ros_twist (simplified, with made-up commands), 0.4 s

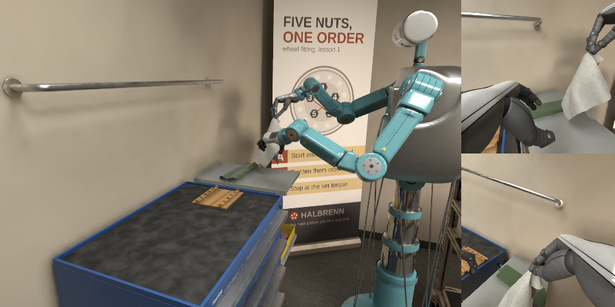R 580 18 1254, 21 42 -88, 97 3 25, 0, tips 11 49 122, 21 47 124, 3 57 127. L 550 184 1132, 16 -64 -75, -98 -1 -21, 57, tips 15 -11 124, 21 -83 126, 4 -83 125. Base. Camera 181 1424 1439, 40 -88 -24, -91 -42 -1

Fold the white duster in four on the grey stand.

right_twist: {linear: {x: -0.005, y: -0.004, z: 0.011}, angular: {x: -0.06, y: -0.05, z: 0.28}}
right_gripper: {position: 0.000}
right_thumb: {thumb_x: 0.000, thumb_y: 0.000, thumb_z: 0.000}
right_index: {index_x: 0.000, index_y: 0.000, index_z: 0.000}
right_middle: {middle_x: 0.000, middle_y: 0.000, middle_z: 0.000}
left_twist: {linear: {x: -0.002, y: 0.005, z: 0.004}, angular: {x: -0.04, y: 0.02, z: 0.00}}
left_gripper: {position: 0.060}
left_thumb: {thumb_x: 0.000, thumb_y: 0.000, thumb_z: 0.000}
left_index: {index_x: 0.000, index_y: 0.000, index_z: 0.000}
left_middle: {middle_x: 0.000, middle_y: 0.000, middle_z: 0.000}
cmd_vel: {linear: {x: 0.000, y: 0.000}, angular: {z: 0.000}}
